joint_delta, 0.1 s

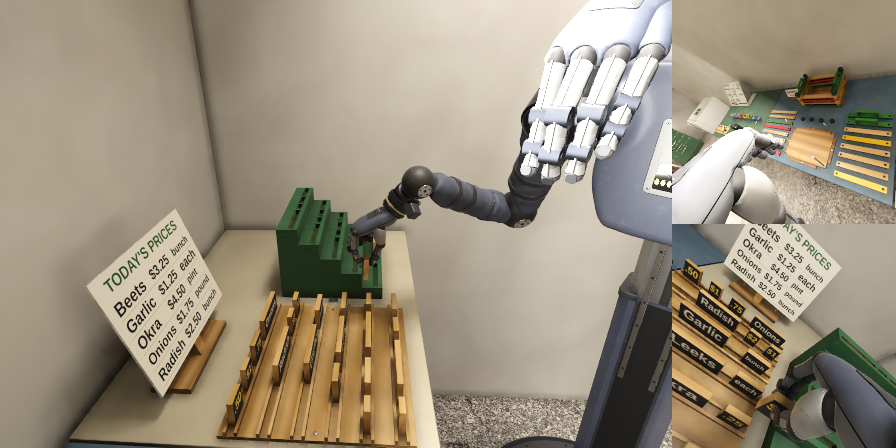R joints -32 17 47 132 20 -79 25, 266 -525 147, 2 -4 -100, 67 -74 4, 7, tips 15 36 125, 24 58 125, 7 58 126, -10 43 55, -22 42 51. L joints 118 7 -81 87 81 -97 79, 505 -69 535, 0 0 -100, -100 0 0, 96, tips 15 12 123, 21 -106 124, 4 -106 125, -13 -107 122, -28 -104 102. Torso joints 803. Base. Camera 900 52 633, -62 -67 -41, -72 69 -3

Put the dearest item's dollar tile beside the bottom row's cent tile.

R410460553491522626473493t502516495i499493498m499492497r500499500l501500500
